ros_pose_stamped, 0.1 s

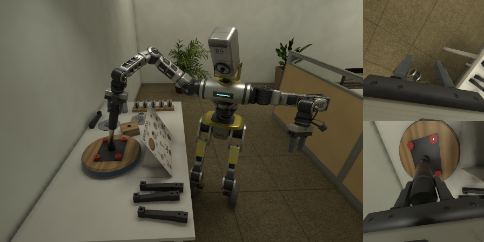R 394 -552 332, 10 -25 -96, -37 89 -26, 49. L 320 389 254, 29 0 -96, 63 -75 19, 52. Base. Camera 1197 106 839, -82 -27 -51, -32 95 1
right_pose: {position: {x: 0.3941, y: -0.5524, z: 0.3321}, orientation: {x: -0.192, y: 0.972, z: -0.131, w: 0.025}}
right_gripper: {position: 0.0490}
left_pose: {position: {x: 0.3203, y: 0.3890, z: 0.2545}, orientation: {x: 0.926, y: 0.348, z: 0.136, w: 0.049}}
left_gripper: {position: 0.0518}
base: {forward: 0.0000, left: 0.0000, turn_left: 0.000}

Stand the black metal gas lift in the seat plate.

right_pose: {position: {x: 0.3938, y: -0.5510, z: 0.3368}, orientation: {x: -0.192, y: 0.974, z: -0.120, w: 0.022}}
right_gripper: {position: 0.0390}
left_pose: {position: {x: 0.3200, y: 0.3897, z: 0.2542}, orientation: {x: 0.926, y: 0.348, z: 0.136, w: 0.050}}
base: {forward: -0.0001, left: 0.0000, turn_left: 0.000}
